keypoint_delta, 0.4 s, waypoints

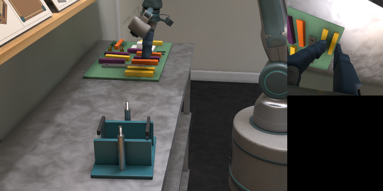R -1 473 1428, -12 99 1, -13 -1 -99, 25. Base. Camera 574, -1 41 91, 100 2 0

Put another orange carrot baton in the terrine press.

R508525624501500501499500501
